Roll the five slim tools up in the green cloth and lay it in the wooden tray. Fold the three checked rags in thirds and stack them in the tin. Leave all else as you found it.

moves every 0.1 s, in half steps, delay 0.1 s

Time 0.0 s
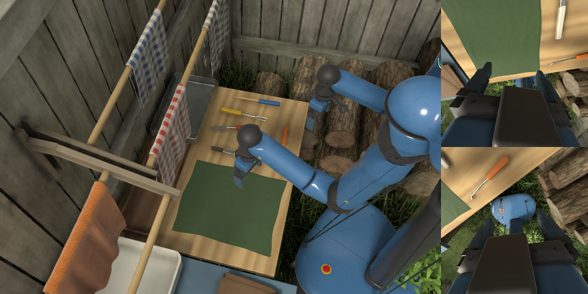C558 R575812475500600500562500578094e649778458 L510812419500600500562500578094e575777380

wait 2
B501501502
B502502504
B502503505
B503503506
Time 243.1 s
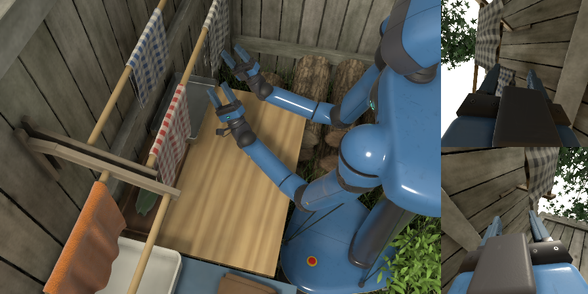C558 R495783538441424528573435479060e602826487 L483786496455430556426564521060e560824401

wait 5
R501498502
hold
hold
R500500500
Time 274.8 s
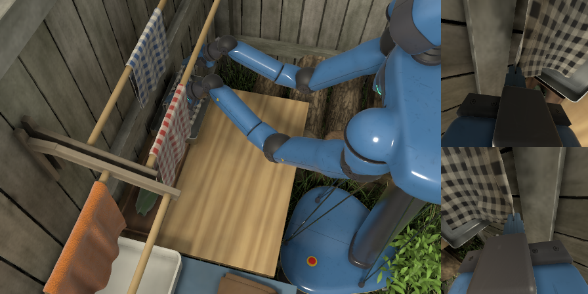C558 R450807545423560522443420517002e567790501 L437807499423560522558580483002e535786427

R519468494 L519470494
R518468496501500502500 L519470494
R518472496502500504500 L517472494501498502500
R515478495 L516476497502498504500
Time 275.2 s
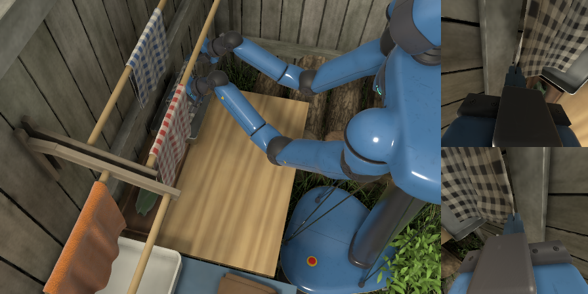C558 R454800544422558523444419516002e569793501 L441801497422559522557581484002e537788426

R513480494499500503500 L514480498
R509484496 L509484496
R505490498501500502500 L503490497
R502496499 L502494499
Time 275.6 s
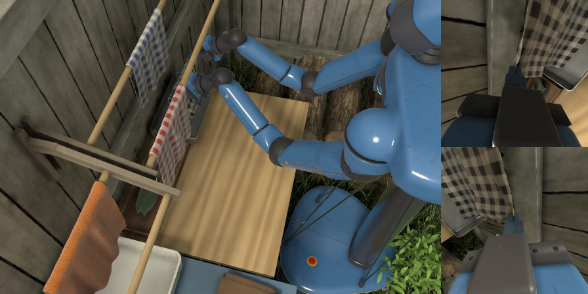C558 R457797544421557523445418516002e571794500 L443797497421558522556582484002e538789426

hold
L500500500499500503500
hold
hold
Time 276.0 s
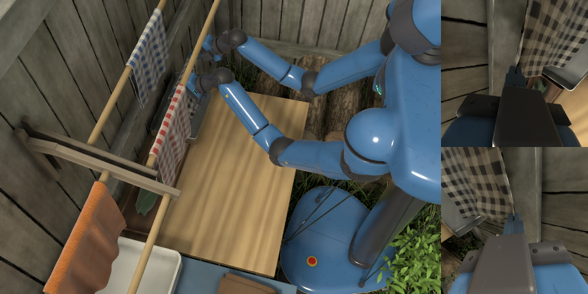C558 R457797544421557523445418516002e571794500 L443797497421557522555582484002e538789426

hold
hold
hold
R502502499 L502502499
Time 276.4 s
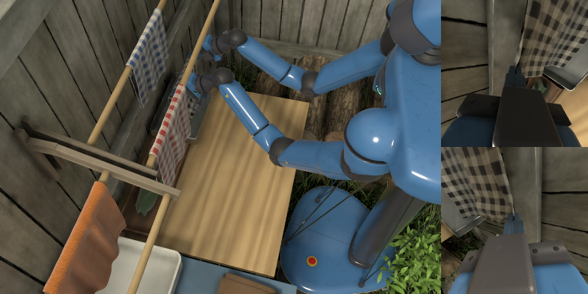C558 R457797544421557523445418516002e571794500 L443797497421557522555582484002e538789426

R502506499 L502506499
R502512499 L502510499
R504516498499500498500 L504516498499500498500
R504520498 L504520498
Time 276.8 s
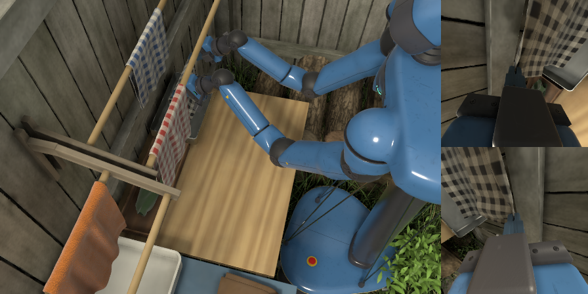C558 R457800543422558523445418516002e571794500 L444800497421558522555582484002e539790426

R504522500 L504522498
R503522501 L504522498501500497500
R502520499499500498500 L502522499
R499520498 L498520501
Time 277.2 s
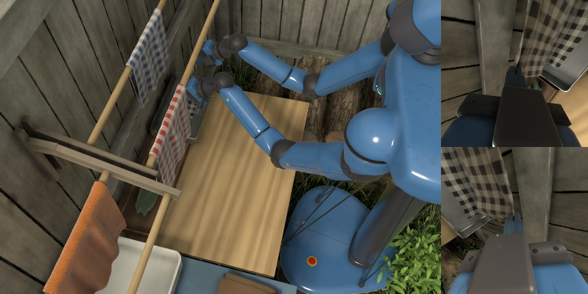C558 R458805544422559522444419516002e573795499 L444805497422559522557581484002e540791425

R496522500 L494520501
R490522502 L490520502499500498500
R485520505499500498500 L485522505
R481522506 L481522506
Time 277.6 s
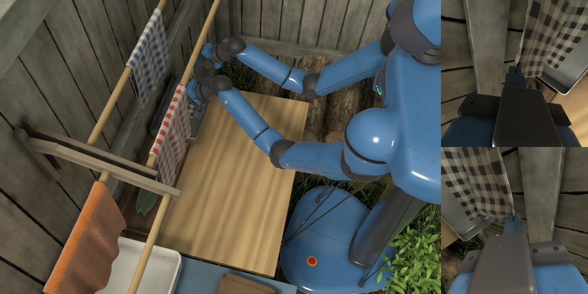C558 R456809544422559522443419517002e572795499 L442809497423560522557580484002e539790425

R477522508 L478524505
R476522506 L476522506499502498500
R476522506501500497500 L475522507
R475522507 L476522506
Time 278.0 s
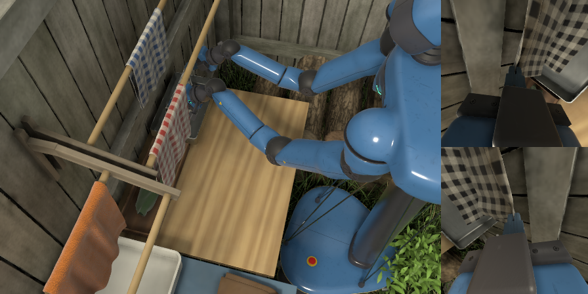C558 R450815546423560522442420517002e568791501 L437815499424561522558580483002e535786427

R475522507 L476522506
R479520507 L478522505499500498500
R481520506499500498500 L481520506
R483522506 L483520506499500498500
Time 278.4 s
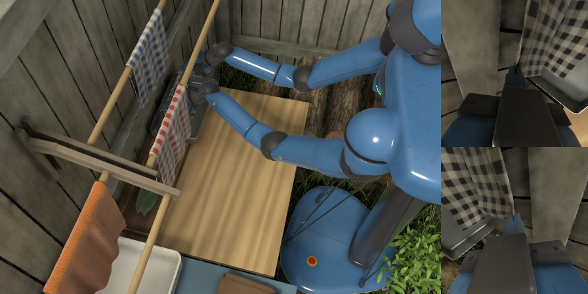C558 R445819547424561522441421517002e564788502 L432819500424561522559579483002e532783428

R482520504499500498500 L483520506498500496500
R482522504498500496500 L482522504500500496500
R485520505498500496500 L484522503500500496500
R488516503 L486516504
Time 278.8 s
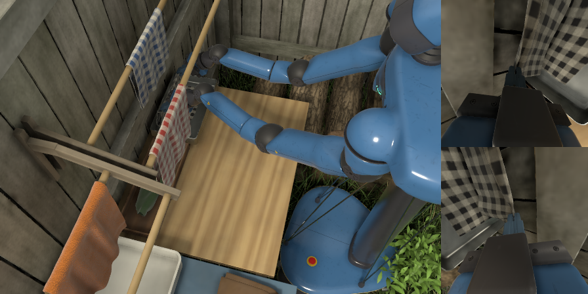C558 R441825548425563521439423518002e558781505 L428825501426564521561577482002e526775432

R493510503501500497500 L491508504499500498500
R496504502 L496504502
hold
hold
